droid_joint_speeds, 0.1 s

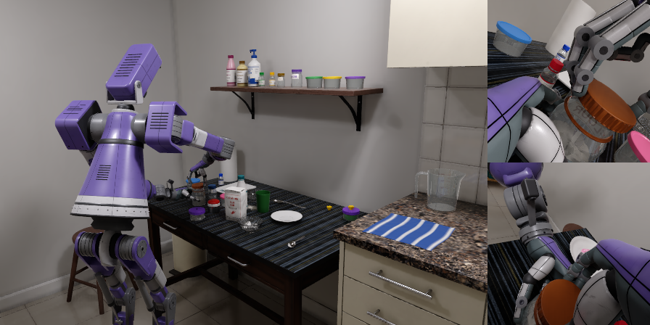R joints 83 31 -74 62 103 -62 -67, 557 -107 114, 0 0 -100, 8 100 0, 59, tips 15 9 125, 24 83 125, 6 82 125, -10 44 55. L joints 49 7 -54 56 -17 3 121, 558 -108 38, 16 -91 -39, -99 -17 0, 62, tips 15 -10 124, 24 -86 125, 7 -88 125, -10 -41 60. Torso joints 473. Base. Camera -1360 -812 710, 95 22 -23, 22 -97 -2

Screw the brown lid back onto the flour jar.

[-0.03, -0.05, 0.01, -0.11, 0.00, 0.01, -0.08, 0.54, 0.000, 0.000, 0.000, 0.000, 0.000, 0.000, 0.000, 0.000, 0.000, 0.000, 0.000, 0.000, 0.00, 0.00, 0.00, 0.00, 0.00, 0.00, 0.00, 0.51, 0.000, 0.000, 0.000, 0.000, 0.000, 0.000, 0.000, 0.000, 0.000, 0.000, -0.005, -0.012, 0.000, 0.000, 0.000, 0.00]
